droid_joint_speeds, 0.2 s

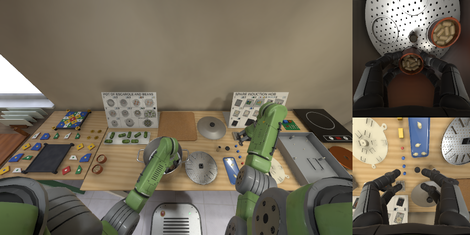R joints 30 -12 81 43 121 146 1, 455 -412 201, 0 0 -100, 0 100 0, 43, tips 18 -30 146, 18 30 146, -18 30 146, -18 -30 146. L joints -30 -32 59 77 132 131 -63, 361 36 73, 0 0 -100, 71 -71 -1, 35, tips 19 26 146, 18 -26 146, -18 -26 146, -18 26 146. Torso joints 838. Base. Head 0 49. Camera 110 -1 821, 65 0 -76, 0 -100 0

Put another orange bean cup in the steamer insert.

[0.00, 0.00, 0.00, 0.00, 0.00, 0.00, 0.00, 0.65, 0.000, 0.000, 0.000, 0.000, 0.000, 0.000, 0.000, 0.000, 0.000, 0.000, 0.000, 0.000, -0.03, 0.04, -0.09, 0.00, 0.06, -0.08, 0.09, 0.84, 0.000, 0.000, 0.000, 0.000, 0.000, 0.000, 0.000, 0.000, 0.000, 0.000, 0.000, 0.000, 0.000, 0.000, 0.000, 0.00, 0.00, 0.00]
